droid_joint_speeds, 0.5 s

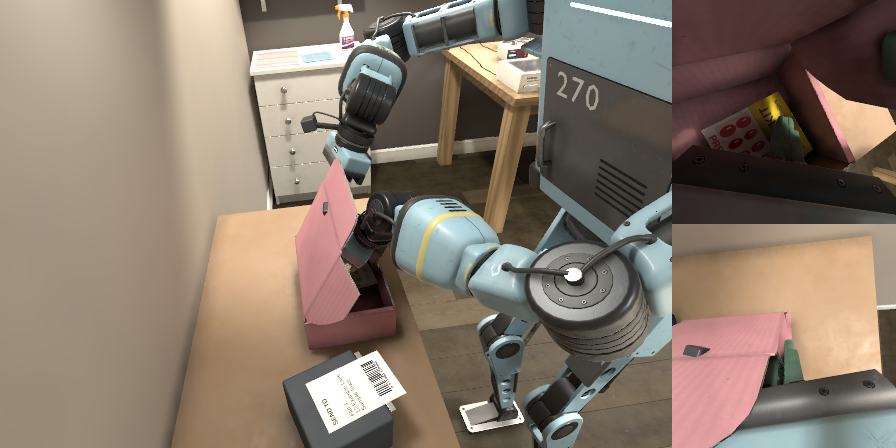R joints 82 42 -85 114 48 -79 70, 487 -166 150, 44 2 -90, 7 -100 1, 4. L joints 68 7 -89 80 39 -48 46, 476 -126 35, 37 -49 -79, -64 -75 16, 0. Torso joints 501. Base. Camera 584 481 579, -14 -79 -60, -97 22 -6

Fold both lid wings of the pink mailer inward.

[0.01, -0.01, 0.00, -0.01, 0.01, -0.01, 0.00, 0.96, -0.01, 0.13, 0.01, 0.11, 0.01, 0.00, -0.03, 1.00, 0.000, 0.000, 0.000, 0.000]
